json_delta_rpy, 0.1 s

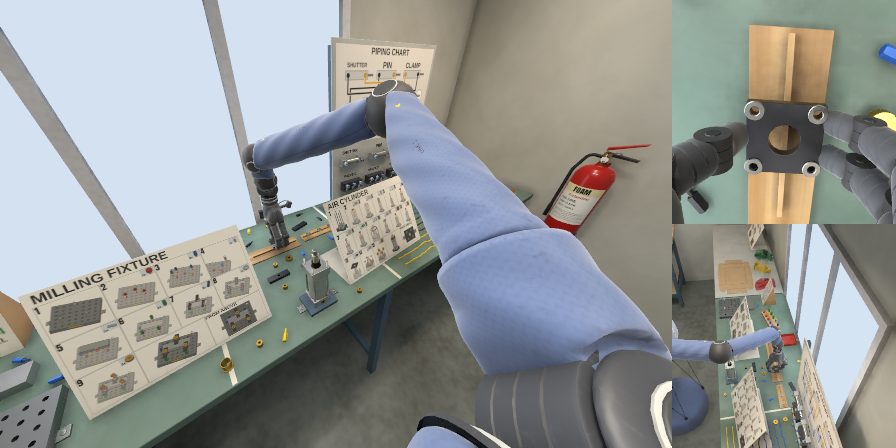R 901 -178 49, -1 -1 -100, -99 -12 1, 54, tips 0 -39 176, 15 39 178, -15 38 178. Base. Camera 136 -47 633, 73 -39 -57, -47 -88 0

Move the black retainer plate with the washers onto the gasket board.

{"arm": {"position": {"x": -1.8, "y": 0.3, "z": -4.4}, "grip": 0.26}}
